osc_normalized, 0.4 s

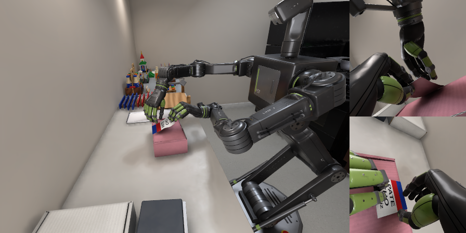R 597 -21 957, 6 -1 -100, 57 82 3, 27, tips 15 26 124, 21 68 126, 4 68 125, -12 69 122, -28 71 109. L 533 -4 963, 86 20 -47, -46 -11 -88, 0, tips 15 -41 124, 21 -52 126, 4 -54 124, -12 -50 121, -27 -50 109. Base. Camera 554 696 1312, -5 -90 -44, -100 8 -5

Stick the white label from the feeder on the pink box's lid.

[0.003, 0.115, -0.048, -0.014, -0.026, 0.052, 0.43, 0.000, 0.000, 0.000, 0.000, 0.000, 0.000, 0.000, 0.000, 0.000, 0.000, 0.000, 0.000, 0.000, 0.000, 0.000, -0.014, -0.003, -0.095, 0.000, 0.000, 0.000, 1.00, 0.000, 0.000, 0.000, 0.000, 0.000, 0.000, 0.000, 0.000, 0.000, 0.000, 0.000, 0.000, 0.000, 0.000, 0.000, 0.000, 0.000, 0.000]
